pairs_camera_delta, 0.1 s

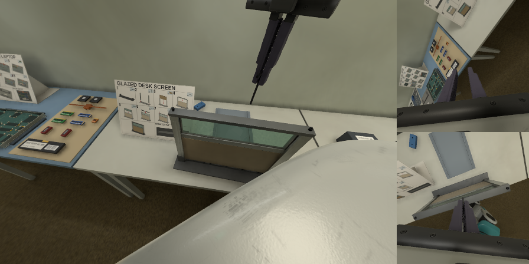R 148 -129 314, 0 64 77, 78 49 -40, 4. L -506 90 219, -19 1 98, 54 84 10, 27. Base. Head -28 50. Camera 584, 0 -64 -77

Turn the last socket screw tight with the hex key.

R: position x=+0 y=+0 z=+0 rotation rx=+0.1 ry=-0.1 rz=+0.1 grip=-4 | L: position x=+0 y=+0 z=+0 rotation rx=-0.1 ry=+0.0 rz=+0.0 | base forward=-6 left=-1 turn_left=+6.9 | head pan=+0.2 tilt=+0.0
